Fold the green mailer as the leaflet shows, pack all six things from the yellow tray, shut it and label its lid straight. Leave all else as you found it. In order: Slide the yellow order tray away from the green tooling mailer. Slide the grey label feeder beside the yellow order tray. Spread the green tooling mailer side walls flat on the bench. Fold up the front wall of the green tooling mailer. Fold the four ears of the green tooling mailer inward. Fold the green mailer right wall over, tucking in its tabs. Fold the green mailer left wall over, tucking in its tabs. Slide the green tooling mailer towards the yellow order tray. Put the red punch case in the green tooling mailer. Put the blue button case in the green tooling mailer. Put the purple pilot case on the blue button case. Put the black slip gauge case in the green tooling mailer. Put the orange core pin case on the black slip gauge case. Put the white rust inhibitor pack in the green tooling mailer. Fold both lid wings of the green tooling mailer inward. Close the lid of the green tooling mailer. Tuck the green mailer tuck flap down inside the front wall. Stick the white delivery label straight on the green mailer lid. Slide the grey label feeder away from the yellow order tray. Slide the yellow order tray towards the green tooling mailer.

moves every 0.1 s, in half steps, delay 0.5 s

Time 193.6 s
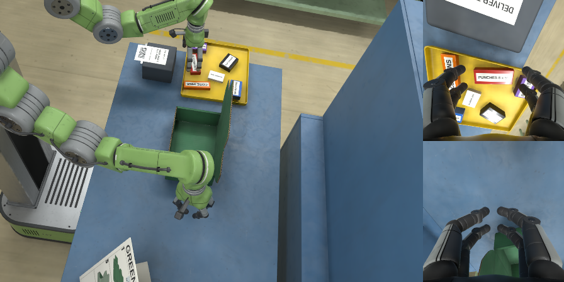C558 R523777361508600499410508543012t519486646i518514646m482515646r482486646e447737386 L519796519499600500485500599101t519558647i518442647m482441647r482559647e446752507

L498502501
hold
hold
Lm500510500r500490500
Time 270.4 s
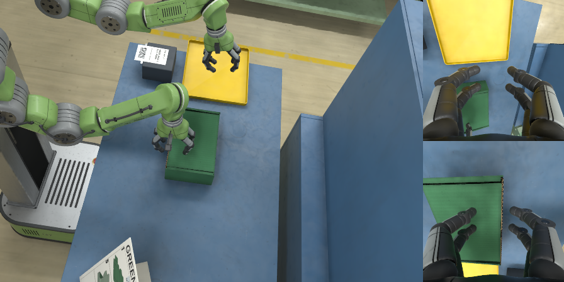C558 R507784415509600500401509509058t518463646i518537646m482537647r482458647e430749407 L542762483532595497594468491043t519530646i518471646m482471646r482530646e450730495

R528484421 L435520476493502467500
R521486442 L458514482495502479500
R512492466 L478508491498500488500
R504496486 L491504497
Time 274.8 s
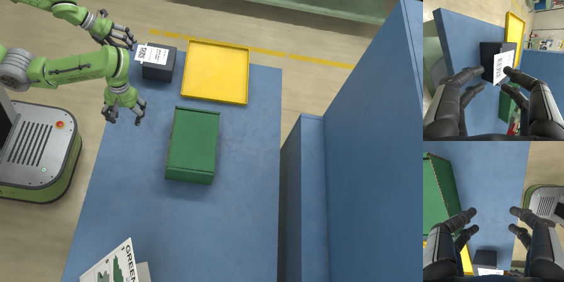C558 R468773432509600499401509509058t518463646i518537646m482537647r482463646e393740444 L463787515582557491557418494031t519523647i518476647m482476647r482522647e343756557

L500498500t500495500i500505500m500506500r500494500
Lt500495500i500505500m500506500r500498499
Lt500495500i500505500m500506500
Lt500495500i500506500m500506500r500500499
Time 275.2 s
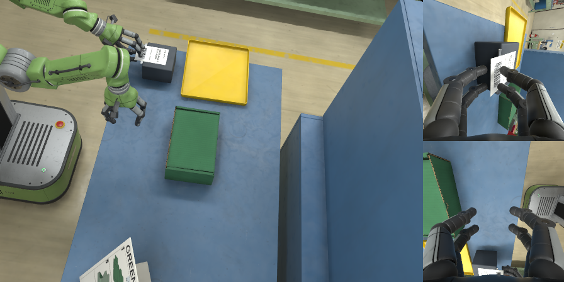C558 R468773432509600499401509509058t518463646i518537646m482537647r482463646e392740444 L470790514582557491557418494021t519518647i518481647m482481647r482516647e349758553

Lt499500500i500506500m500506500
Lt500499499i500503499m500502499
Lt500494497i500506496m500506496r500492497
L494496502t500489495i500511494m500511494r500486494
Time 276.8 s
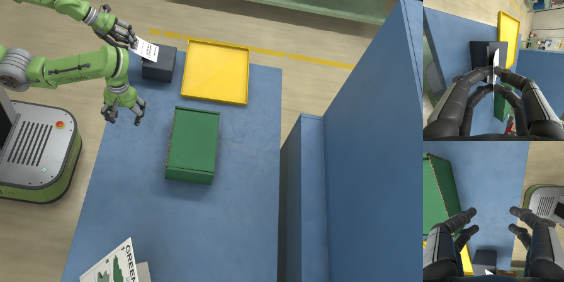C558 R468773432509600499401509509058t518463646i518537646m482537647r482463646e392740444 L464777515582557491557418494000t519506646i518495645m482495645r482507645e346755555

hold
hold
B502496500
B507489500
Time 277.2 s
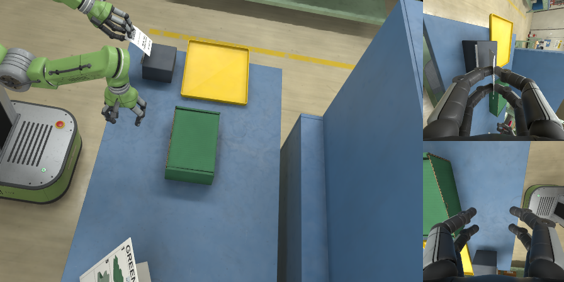C558 R468773432509600500401509509058t518463646i518537646m482537647r482463646e392740444 L462766515582557491557418494000t519506646i518495645m482495645r482507645e346753555

B513480500
B518472500
B522464500
B526457500
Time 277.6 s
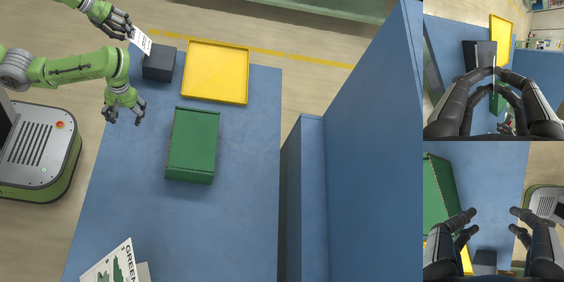C558 R468773432509600499401509509058t518463646i518537646m482537647r482463646e392740444 L462766515582557491557418494000t519506646i518495645m482495645r482507645e346753555

B530452500
B533448501
Lm500512494 B535445501
B537441500
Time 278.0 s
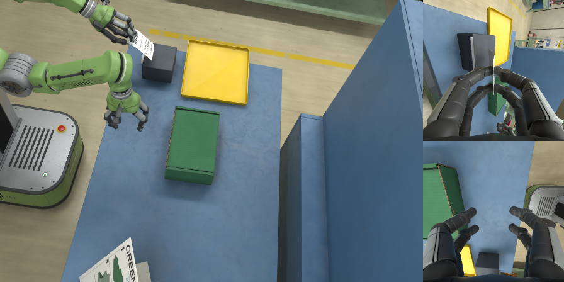C558 R472772425509600499401509509058t518463646i518537646m482537647r482463646e396740436 L466766508582557491557418494000t519506646i518495645m482495645r482507645e350753547

B537440500
B537440500
B536442500
B535444500
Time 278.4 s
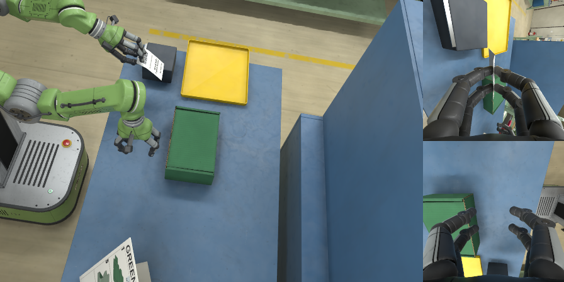C558 R482773403509600499401509509058t518463646i518537646m482537647r482463646e407740415 L476766486582557491557418494000t519506646i518495645m482495645r482507645e360753526

B533448501
B530453501
B526459500
B522465500
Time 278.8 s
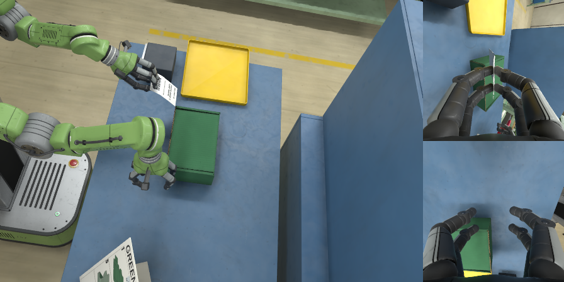C558 R495773377509600500401509509058t518463646i518537646m482537647r482463646e419740388 L489766459582557491557418494000t519506646i518495645m482495645r482507645e373753499

B518472500
B512480500
B507488500
L496498506498500501500
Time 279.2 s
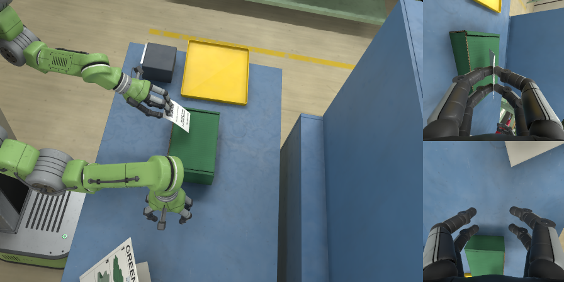C558 R507773352509600500401509509058t518463646i518537646m482537647r482463646e431740364 L501766435582557492557418494000t519506646i518495645m482495645r482507645e384753476

hold
hold
hold
L501500497
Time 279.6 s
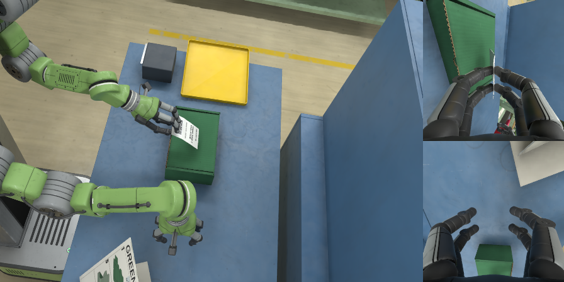C558 R513773339509600500401509509058t518463646i518537646m482537647r482463646e437740351 L507766422582557492557418494000t519506646i518495645m482495645r482507645e390753462

hold
hold
hold
hold
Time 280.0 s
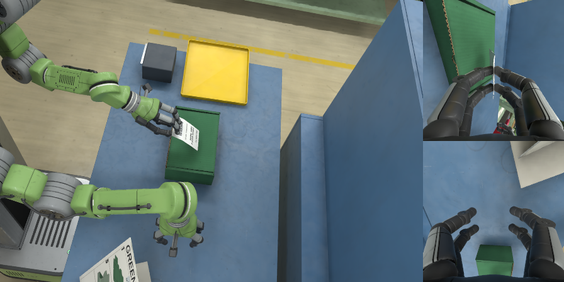C558 R513773339509600499401509509058t518463646i518537646m482537647r482463646e437740350 L507766422581557491557418494000t519506646i518495645m482495645r482507645e391753461

hold
L511506501
R501500504 L528514501500498500500
R507500521 L542522500m500511495r500485493
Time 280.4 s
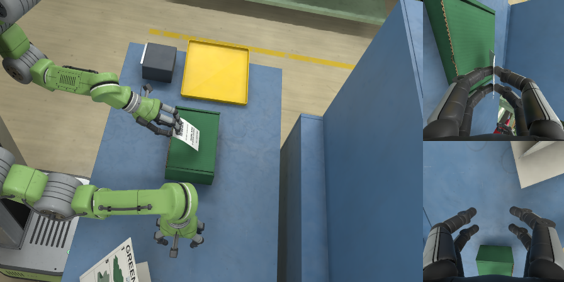C558 R513773338509600500401509509058t518463646i518537646m482537647r482463646e438740350 L507766421581557491557418494000t519506646i518495645m482495645r482507645e391753461

R517500543499500498500 L545530502498498501500
R528500571499500496500 L527534504497498499500
R536500593500500494500 L503534503
R540498605500500494500 L487534504
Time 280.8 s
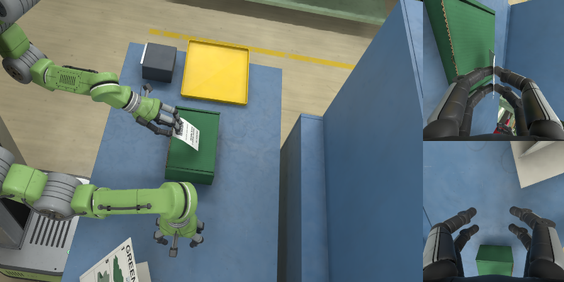C558 R513773339509600499401509509058t518463646i518537646m482537647r482463646e438740350 L507766421581557491557418494000t519506646i518495645m482495645r482507645e391754461

R540500605500500494500 L482532504
R541500602500500494500 L482530502500500500500
R541502602499500492500 L485526501
R543502604499500492500 L487524500
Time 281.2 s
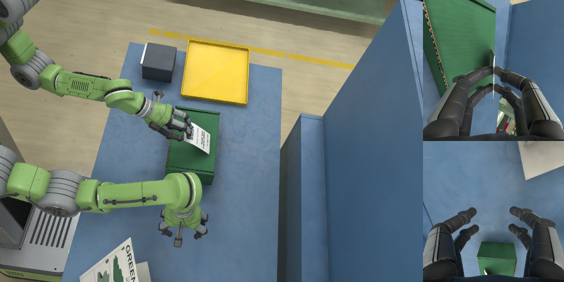C558 R517774347510600499401510509058t518463646i518537646m482537647r482463646e440741354 L517773422581557492557418496000t519506646i518495645m482495646r482507645e397755458

R543502604502500493500 L492518501
R541500602502500493500 L494510500
R538500601500500494500 L496504499
R534504594500500494500
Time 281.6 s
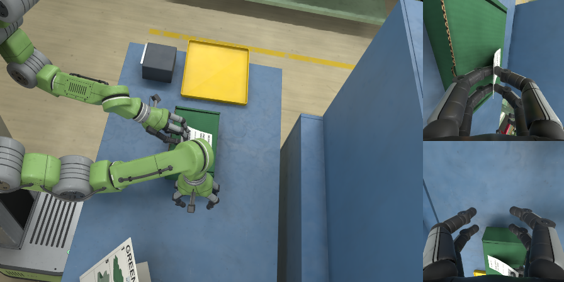C558 R526774369513599498401514509058t518463646i518537646m482537647r482463646e445739363 L514780422582557492557418496000t519506646i518495645m482495646r482506645e393756459

R527510586502500493500
R517518575
R509524564
R505526553
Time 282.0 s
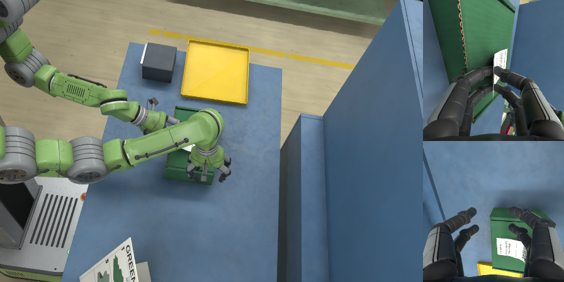C558 R535775391517598498402517509058t518463646i518537646m482537647r482463646e452733374 L512784422582557492557418496000t519506646i518495645m482495646r482506645e392757460

R502524544
R499520523
R498518507
R499516498
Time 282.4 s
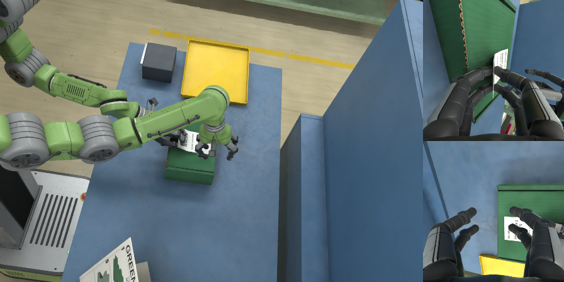C558 R541777410520598498402520509058t518463646i518537646m482537647r482463646e457725384 L512784422582557492557418496000t519506646i518495645m482495646r482506645e391757460

R497510499
R497508497
hold
hold
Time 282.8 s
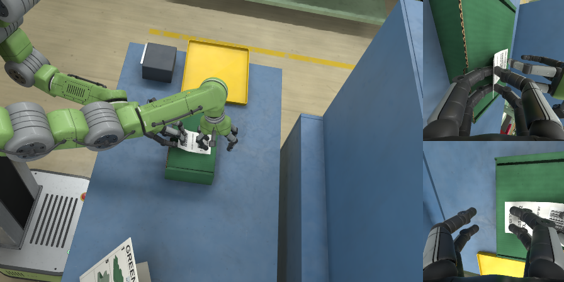C558 R542783420520598498402520509058t518463646i518537646m482537647r482463646e458719389 L512784422582557492557418496000t519506646i518495645m482495646r482506645e391757460

R497502497
R497498497
Ri500501501m500502500 L497498499500502500500
R497496497
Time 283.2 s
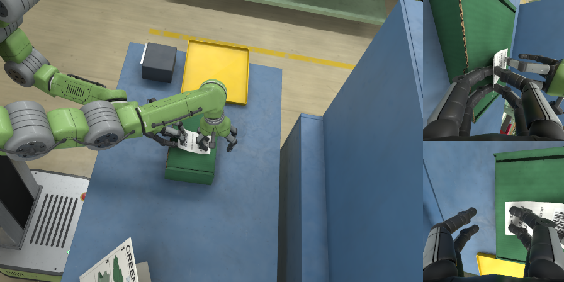C558 R542784420521598498403521509058t518463646i518536646m482536646r482463646e459719389 L512784422582557492557418496000t519506646i518495645m482495646r482506645e392757460

L497498497500504500500
Ri500501500m500500501 L499498496500506500500
Rm500499500 L498498494500506500500
R499502496
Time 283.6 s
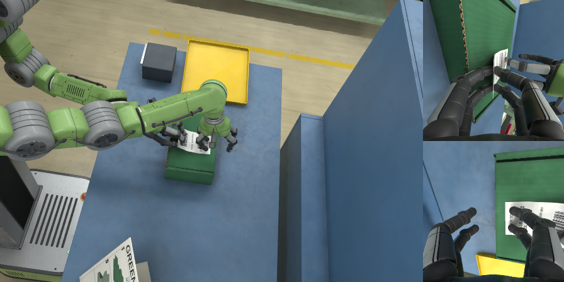C558 R542784420520598499403521509058t518463646i518536646m482536646r482463646e459719389 L512784422582557492557418496000t519506646i518495645m482495646r482506645e392757460

R498504494 L499500496500504500500
R496506495i500499500
hold
R497506497
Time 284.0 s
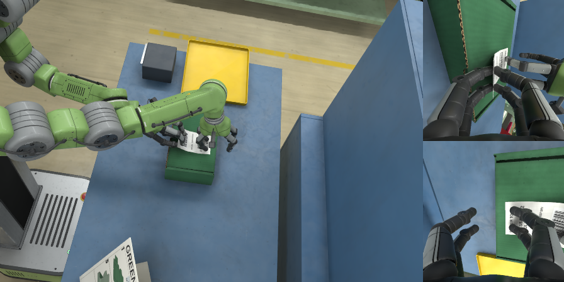C558 R542784420521598498403521509058t518463646i518537647m482538647r482463646e458720389 L512784422581557490557418495000t519506645i518494645m482495646r482506645e391756460

hold
hold
hold
Rm500501501
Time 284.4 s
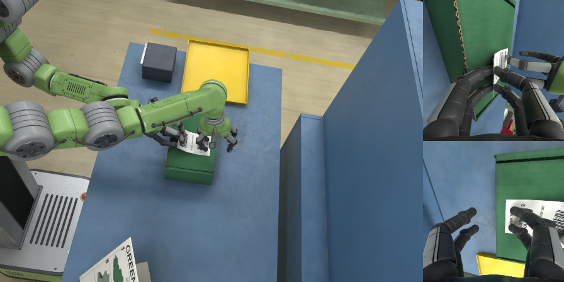C558 R542784420521598498403521509059t518463646i518537646m482537646r482463646e459719389 L512784422581557488557418493000t519506645i518494645m482495646r482506645e391756460

L499498496
Ri500500501m500502501
hold
L499498496
hold
Lt500505500i500501500m500501500r500503500
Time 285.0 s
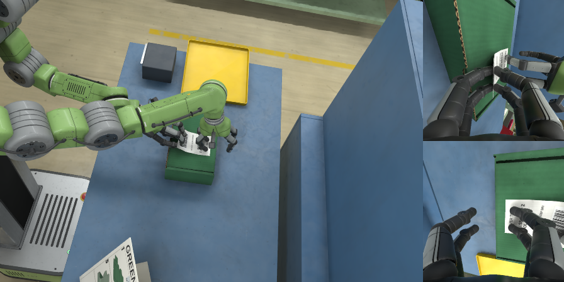C558 R542784420520598498403521509058t518463646i518537646m482536646r482463646e459719389 L512784422581557488557418493000t519506645i518494645m482495646r482506645e391756460

Lt500504499m500501500
Rm500502500 Lt500504499m500500501r500503500
Lt500504499m500499500r500503500
Rm500503500 Lt500506500r500503499
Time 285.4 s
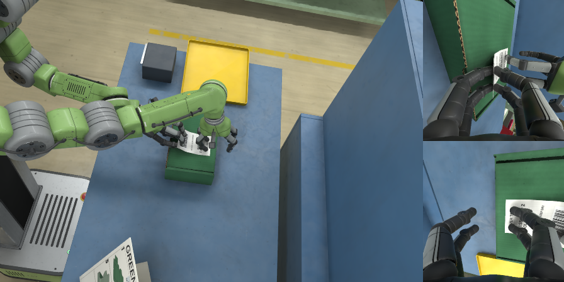C558 R542784420520598498403521509058t518463646i518537647m482536647r482463646e459719389 L512784422581557488557418493000t519506645i518494645m482495646r482506645e391756460

Lt500508502
Lt500509502r500503499
Lt500509501r500504500
Lt500508500r500505500
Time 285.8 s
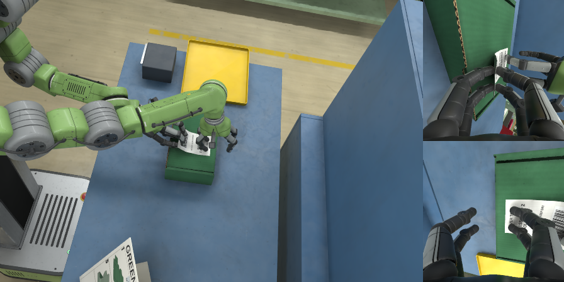C558 R542784420520598498403521509058t518463646i518537647m482536647r482463646e459719389 L512784422581557488557418493000t519510645i518494646m482495646r482510646e391756460

Lt500508500r500505501
Lt500508500r500505501
Lt500509500i500499500r500505501
Lt500508500i500499500r500505500
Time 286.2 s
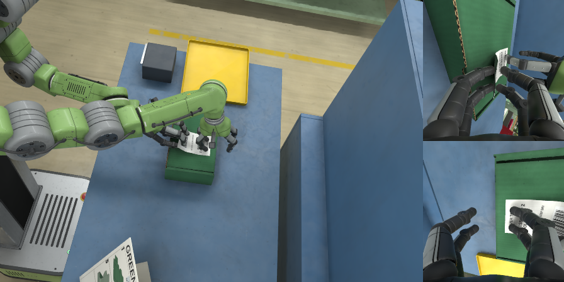C558 R542784420520598498403521509058t518463646i518537647m482537647r482463646e459719389 L512784422581557488557418493010t519520646i518495646m482495646r482513645e391756460

Lt500505500i500499500r500505500
R497508497 Lt500502500i500501500r500505500
R497510497 L497500499i500501500r500506501
R497512497 L491500499r500506501
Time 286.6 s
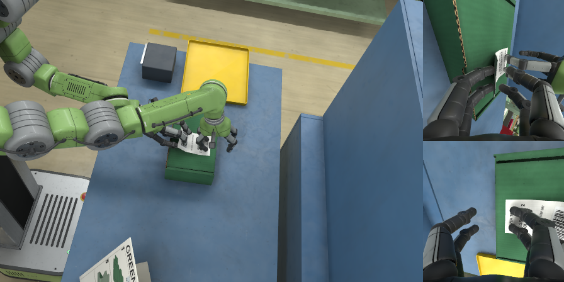C558 R542784420520598498403521509058t518463646i518537647m482537647r482463646e459719389 L512784422581557488557418493020t519531646i518495646m482495646r482519645e391756460

R499514496 L485502499r500505500
L478502499r500505500
L471500501r500505500
Rm500500501 L460498501500500500500m500501499r500505500
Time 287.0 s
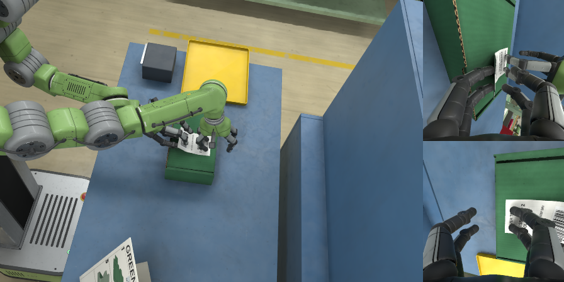C558 R542784420520598498403521509058t518463646i518537647m482537646r482463646e459719389 L512784422581557488557418493027t519537646i518494646m482495646r482525646e391756460

L453496505501500502500
R494514496i500498501m500498501 L458484520502500512500
Rm500497501 L474470541505498526500
Rm500498501 L496458563508496542500r500501500
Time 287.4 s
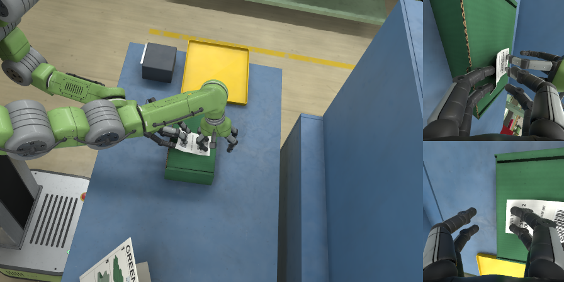C558 R542784420520598498402520509060t518463646i518538646m482539646r482463646e459718389 L510785422581557488557418493026t519537646i518495646m482493648r482531646e390756461

L510452573509496552500
L511454564507498546500
L508464548506498536500
Ri500501501m500498501 L505480526505498520500
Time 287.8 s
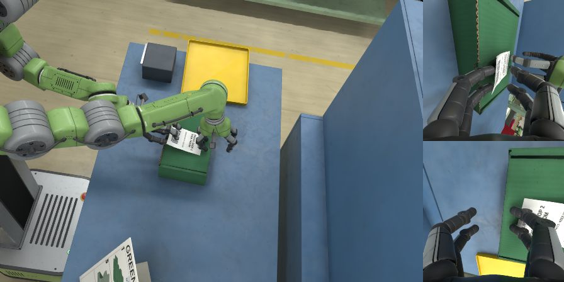C558 R542784420520598499402520509058t518463646i518536647m482538646r482463646e459718389 L502783425578562489561421493026t519537646i518495646m482494647r482535646e384755464

L501492508503498508500
Ri500501501
hold
Ri500502500
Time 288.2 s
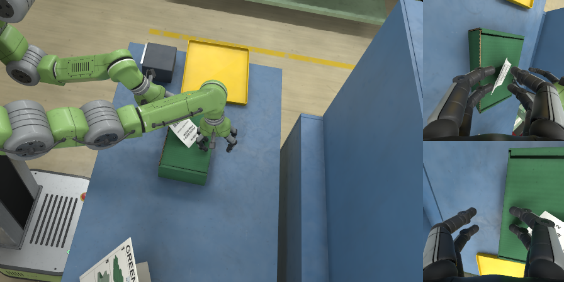C558 R542784420520598499402520509057t518463646i518536647m482538647r482463646e459718389 L502775439555583494583444492026t519537646i518495646m482494647r482536646e395750457

hold
R499514496i500503500 L502500499
Rm500497500
hold
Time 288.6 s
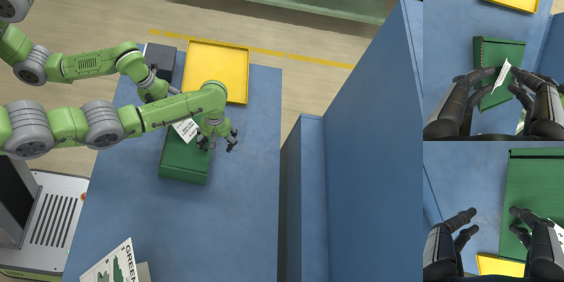C558 R542784420520598499402520509057t518463646i518536647m482538647r482463646e459718389 L502773441550586495586450492026t519537646i518495646m482494647r482536646e400748456

hold
R499508496i500503501m500497501 L498500494499500496500
R499502496 L497500491496502493500
R496492495499502498500m500496501 L495500485494504487500
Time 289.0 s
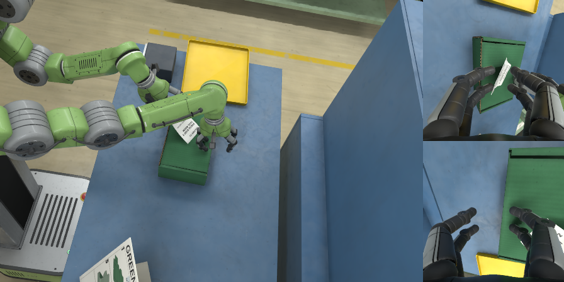C558 R542784420520598499402520509058t518463646i518536646m482538647r482463646e459718389 L502773441550586495586450492026t519537646i518495646m482494647r482536646e401748456

R494484496499504498500 L493502479492506484500
R490476495499508498500i500501500m500500499 L490500476492506482500
R486476496499512498500i500499499m500502499 L490500478492506482500
R488484496 L493502479493506479500
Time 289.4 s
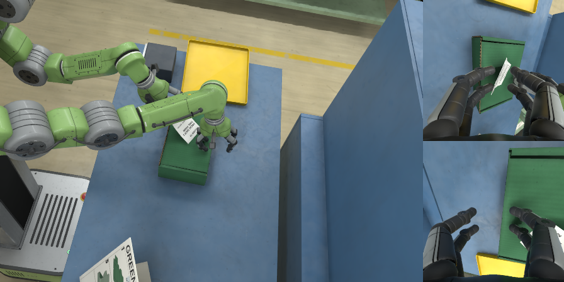C558 R542784420520598499402520509058t518463646i518537646m482538647r482463646e459718389 L502773441552586495585448492026t519537646i518495646m482494647r482536646e400749456

R494492496500504500500i500499500m500502500 L495504479495504479500
Ri500499500 L497504478496504476500
R499498498 L497504478496504476500
L496502482496504482500
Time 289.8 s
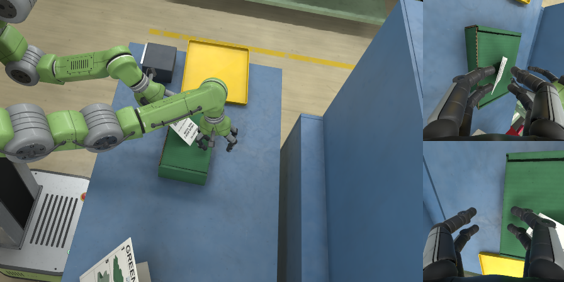C558 R541781419520598498403521513060t518463646i518539647m482535647r482463646e458721388 L502773437561579488578438492026t519537646i518495646m482494647r482536646e393751457

L496500487496504487500
L496498493497502492500
hold
hold
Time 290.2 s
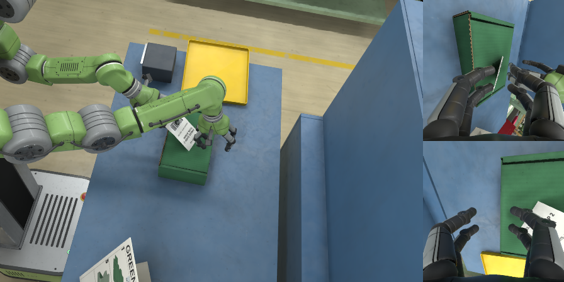C558 R540780419520598497403521516059t518463646i518537647m482537646r482463646e457722388 L502774432572568484567426491026t519537646i518495646m482494647r482536646e385752459

hold
hold
R497498497
R496498495 L495500497
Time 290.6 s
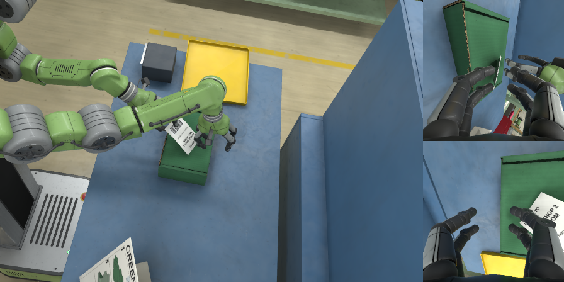C558 R540780419520598497403521516058t518463646i518537646m482537647r482463646e457722388 L501774430577561481561421492026t519537646i518495646m482494647r482536646e381753461

hold
hold
hold
R497496480501500502500
R495494460499500504500
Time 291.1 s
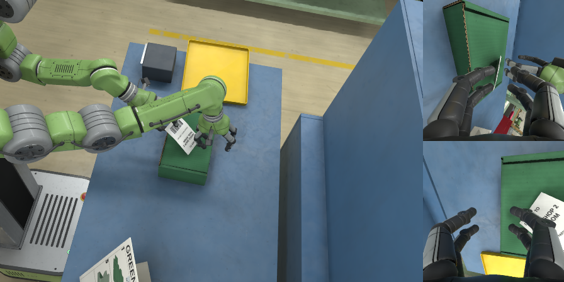C558 R540780419520598497403521516058t518463646i518537646m482537647r482463646e457722388 L502774430577561481561421492026t519537646i518495646m482494647r482536646e381753461

R493494435500500506500 L501498496
R491496417501500508500 L505498490
R481498413503500508500 L513498481
R471502419502500506500 L521498474
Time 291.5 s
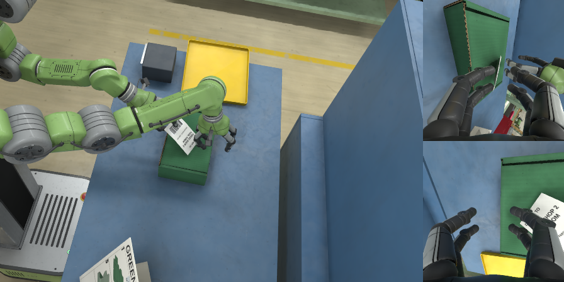C558 R540780418520598497403521516058t518463646i518537646m482537647r482463646e457722388 L501774430577561481561421492026t519537646i518495646m482494647r482536646e380753461

R462510437 L524498471
R461518460 L524498471
R470522487 L521498474
R482520510 L514498480
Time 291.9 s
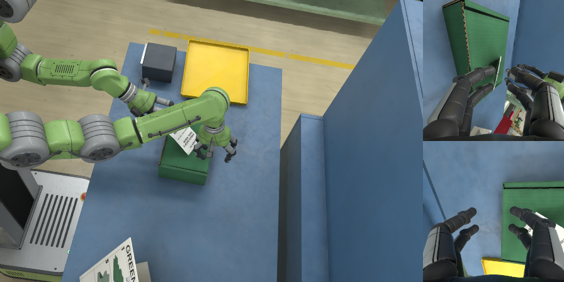C558 R539779406516599497403517516058t518463646i518537646m482537647r482463646e457725382 L502774429577561481561421492026t519537646i518495646m482494647r482536646e381753461

R497512522 L507498489
R508504525 L503500497
R515498527
R513498527
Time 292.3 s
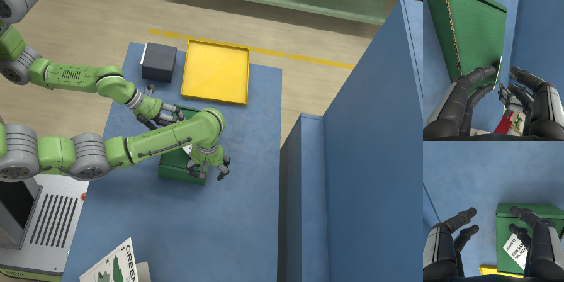C558 R533781392514599498402514516058t518463646i518537646m482537647r482463646e451735374 L507774424577561481561421492026t519537646i518495646m482494647r482536646e388754460

R511498526 L497498499
R507498521
R504498513
R503498508
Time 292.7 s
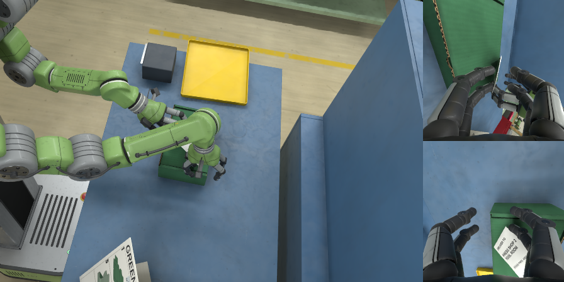C558 R532784396514599498402514516058t518463646i518537646m482537647r482463646e450735375 L510774421577561481561421492026t519537646i518495646m482494647r482536646e392755459

hold
hold
hold
hold
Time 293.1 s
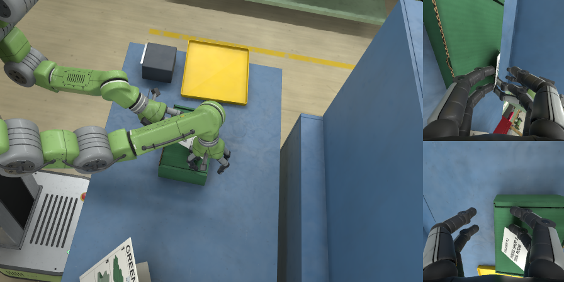C558 R535784401513599498402514516058t518463646i518537646m482537647r482463646e453731379 L510774421577561481561421492026t519537646i518495646m482494647r482536646e392755459

R499492496 L497500499
R503484495 L496502499
R508476504501500502500 L494510500499500498500
R510472518 L492516501499500496500
